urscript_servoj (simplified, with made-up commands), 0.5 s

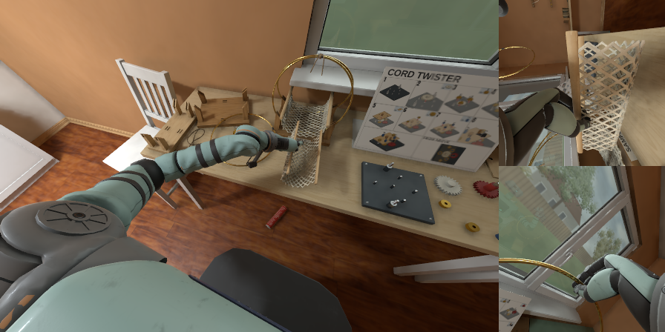R joints 83 52 0 97 62 -131 72, 569 -378 1367, 57 -26 -78, 71 -34 62, 0, tips 11 38 103, 18 42 104, 3 40 104. L joints 38 41 -40 107 48 -41 -28, 555 83 881, 75 -5 -66, -9 98 -17, 0, tips 10 -37 103, 17 -45 104, 3 -50 105. Torso joints 239. Base. Head 24 49. Camera 131 31 1353, 50 27 -82, 40 -91 -5
right: servoj([1.4402, 0.9051, -0.0008, 1.6929, 1.0864, -2.2913, 1.2606])
right: rq_move(255)
right: set_thumb([0.011, 0.038, 0.103])
right: set_index([0.018, 0.042, 0.104])
right: set_middle([0.003, 0.040, 0.104])
left: servoj([0.6682, 0.7231, -0.7067, 1.8602, 0.8415, -0.7164, -0.4890])
left: rq_move(255)
left: set_thumb([0.010, -0.037, 0.103])
left: set_index([0.017, -0.045, 0.104])
left: set_middle([0.003, -0.050, 0.105])
set_torso([0.239])
set_base([0.000, 0.000, 0.0000])
set_head([0.4164, 0.8509])

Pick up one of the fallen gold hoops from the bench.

right: servoj([1.4412, 0.9051, 0.0003, 1.6933, 1.0885, -2.2941, 1.2613])
right: set_thumb([0.015, 0.050, 0.098])
right: set_index([0.017, 0.034, 0.101])
right: set_middle([0.004, 0.036, 0.102])
left: servoj([0.6933, 0.6539, -0.7635, 1.7246, 0.8028, -0.6439, -0.5564])
left: set_thumb([0.021, -0.062, 0.088])
left: set_index([0.017, -0.025, 0.093])
left: set_middle([0.004, -0.036, 0.098])
